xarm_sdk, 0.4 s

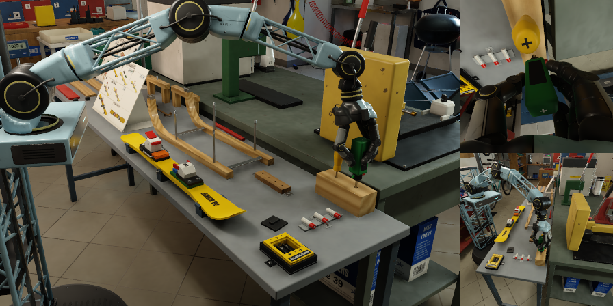R 1002 -158 170, 14 -22 -97, 98 19 10, 37, tips 0 -28 175, 30 26 179, 0 33 179, -30 -4 173. Base. Camera 432 -1310 722, 14 91 -40, 99 -16 0
arm.set_servo_cartesian([1002.3, -157.9, 170.0, 173.9, 13.8, 99.3])
arm.set_gripper_position(209)
arm.move_thumb(0.0, -27.6, 174.6)
arm.move_index(30.3, 25.8, 178.6)
arm.move_middle(0.0, 33.1, 178.5)
arm.move_ring(-30.3, -3.5, 172.6)
base.move(0.0, 0.0, 0.0)

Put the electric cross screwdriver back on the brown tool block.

arm.set_servo_cartesian([1002.4, -157.8, 168.9, 173.9, 13.9, 99.3])
arm.set_gripper_position(157)
arm.move_thumb(0.0, -26.6, 174.6)
arm.move_index(30.3, 24.8, 178.6)
arm.move_middle(0.0, 32.1, 178.6)
arm.move_ring(-30.3, -2.6, 172.6)
base.move(0.1, 0.1, 0.0)
